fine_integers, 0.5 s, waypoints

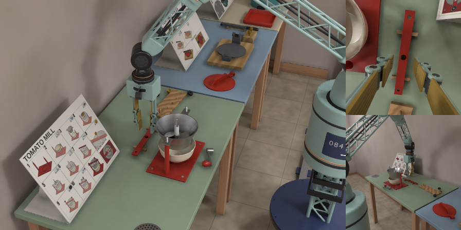R 353 -790 81, 0 1 -100, 1 -100 -1, 50. Base. Camera 1757 -106 1270, -75 -30 -59, -37 93 0
35310,-79028,8142,-31305,-155,66,4983,0,0,0

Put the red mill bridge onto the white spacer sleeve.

35413,-79027,3739,-31409,-149,28,5038,0,-2,0
